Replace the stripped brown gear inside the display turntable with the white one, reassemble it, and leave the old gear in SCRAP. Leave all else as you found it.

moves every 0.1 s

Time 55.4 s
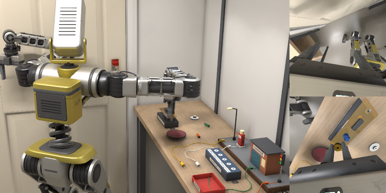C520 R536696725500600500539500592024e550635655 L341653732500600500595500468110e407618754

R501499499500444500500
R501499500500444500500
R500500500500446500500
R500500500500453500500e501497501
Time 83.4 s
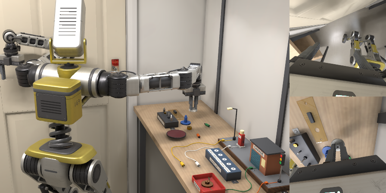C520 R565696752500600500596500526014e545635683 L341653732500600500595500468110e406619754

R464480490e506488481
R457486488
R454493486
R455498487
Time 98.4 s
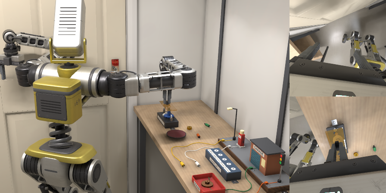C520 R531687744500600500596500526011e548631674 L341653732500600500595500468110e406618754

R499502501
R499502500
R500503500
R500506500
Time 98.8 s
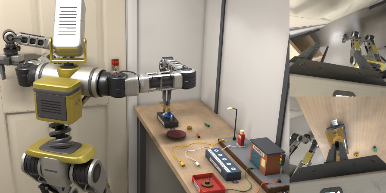C520 R531688744500600500596500526011e548631674 L341653732500600500595500468110e406618754

R500508500
R500509500
R500510500
R500511500e499500501
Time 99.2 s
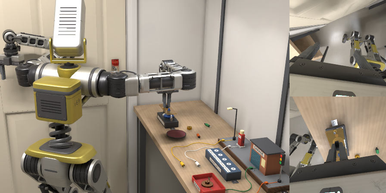C520 R531692744500600500596500526011e548632674 L341653732500600500595500468110e406618754

R500511500
R500510500
R500508500
R500505501
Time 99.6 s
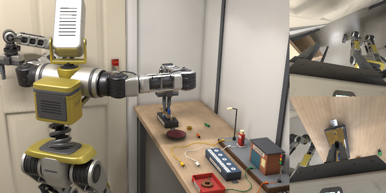C520 R531696744500600500596500526011e548633674 L341653732500600500595500468110e406619754

R500502501
hold
hold
R500501501500501500517
hold
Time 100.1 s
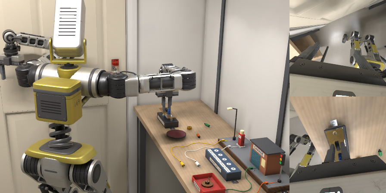C520 R531696744500600500597500526028e548633675 L341653732500600500595500468110e406619754

R500501500
hold
R500496499
R500489500
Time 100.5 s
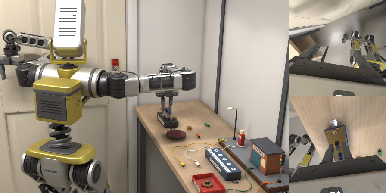C520 R531695744500600500597500526028e548633675 L341653732500600500595500468110e406619754

R503483498500497500500
R508480492500493500500
R512482488500489500500
R515488486500485500500
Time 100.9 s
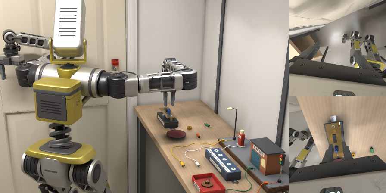C520 R535688741500600500593500538028e549631671 L341653732500600500595500468110e406619754

R515494486500482500506
R515498486500481500500
R515500486500481500500
R515500486499481500500
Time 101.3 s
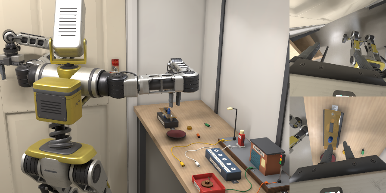C520 R542687734500600500578500562034e550631663 L341653732500600500595500468110e406619754

R515501486499482500500
R514502486500482500500
R514502486500481500500
R515503486500481500500
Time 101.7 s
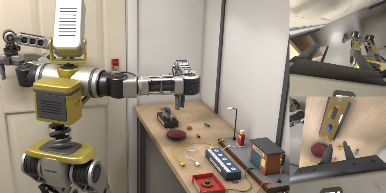C520 R548687728500600500558500582034e550632657 L341653732500600500595500468110e406619754

R515505487500482500500
R514506487500482500500
R513508487500481500500
R513510488500481500500
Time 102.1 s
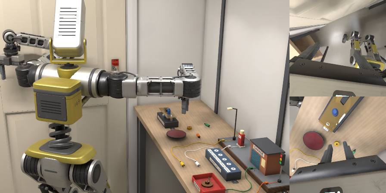C520 R554690723500600500533500594034e550633651 L341653732500600500595500468110e406619754

R512512489500481500500
R510515491500482500500
R508518492500483500500
R506521494500485500500
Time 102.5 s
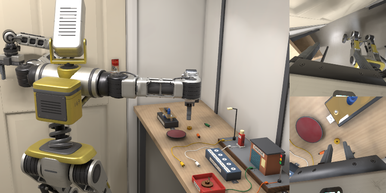C520 R558697719500600500507500600034e550634648 L341653732500600500595500468110e406619754

R504520496500490500500
R502515498500495500500
R501508499
hold
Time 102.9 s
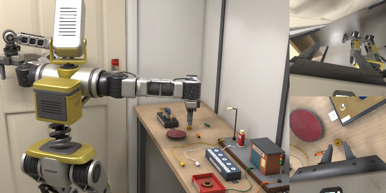C520 R559703718499600500500500600034e550635648 L341653732500600500595500468110e406619754

hold
hold
R500505501
R500511501
R500515500
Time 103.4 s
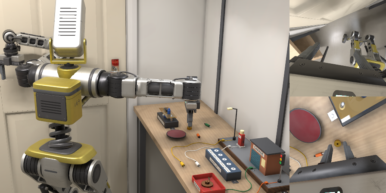C520 R559705718499600500500500600034e550635648 L341653732500600500595500468110e406619754

R500515500
R500512500
R500507500
R500503500
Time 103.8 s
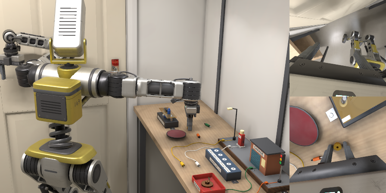C520 R559710718499600500500500600034e550636649 L341653732500600500595500468110e406619754

hold
hold
R500500500500500499466
hold
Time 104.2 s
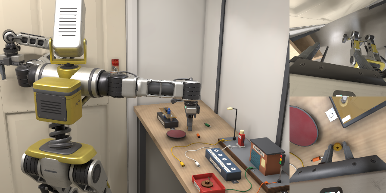C520 R559711718500600500500500600024e550636649 L341653732500600500595500468110e406619754

hold
hold
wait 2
R500493500
R500486500500499500500
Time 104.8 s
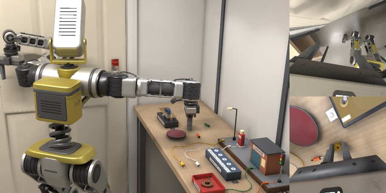C520 R559710718500600500500500600024e550636649 L341653732500600500595500468110e406619754

R499480500500493500500
R498478501500487500500
R497480501500484500500
R496484501500482501500
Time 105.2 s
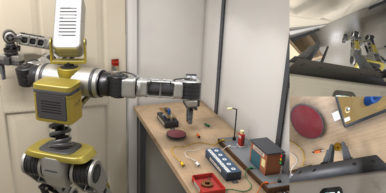C520 R558701718501600500484500599024e550635647 L341653732500600500595500468110e406619754

R495486501500481501500
R494486502500482500500e501495500
R493487503500482500500e501495502
R492488503500482500500e501497502
